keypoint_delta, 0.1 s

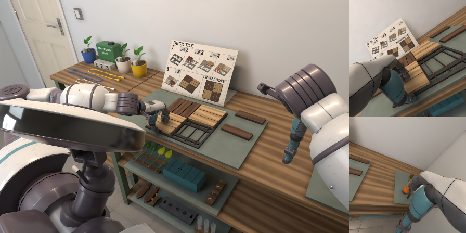R 326 476 504, 0 100 0, 86 0 51, 119, tips 21 -14 152, 30 130 154, 6 130 155. L -108 707 947, 12 98 16, -56 20 -80, 50, tips 21 -22 153, 30 -93 154, 5 -92 154. Base. Camera 753, -3 57 82, 100 6 0

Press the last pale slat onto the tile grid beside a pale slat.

R500500500t500500500i500500500m500500500 L499491498495498493491507487t500499500i500500500m500500500 B500500500
